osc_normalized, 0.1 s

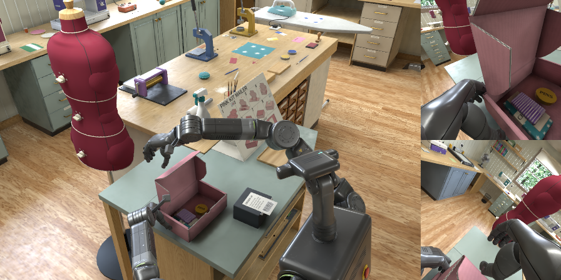R 681 45 1113, 20 4 -98, 96 20 20, 44, tips 15 18 124, 21 76 125, 4 76 125, -13 77 122, -27 79 109. L 630 90 886, -20 -46 -86, -92 40 0, 74, tips 15 -2 124, 21 -91 125, 4 -91 125, -13 -91 122, -28 -93 108. Base. Camera -92 731 1920, 50 -65 -58, -80 -60 -2

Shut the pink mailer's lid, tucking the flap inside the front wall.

[-0.001, -0.008, -0.006, 0.000, 0.000, 0.000, 0.09, 0.000, 0.000, 0.000, 0.000, 0.000, 0.000, 0.000, 0.000, 0.000, 0.000, 0.000, 0.000, 0.000, 0.000, 0.000, 0.002, -0.004, 0.003, 0.000, 0.000, 0.000, -0.53, 0.000, 0.000, 0.000, 0.000, 0.000, 0.000, 0.000, 0.000, 0.000, 0.000, 0.000, 0.000, 0.000, 0.000, 0.000, 0.000, 0.000, 0.000]
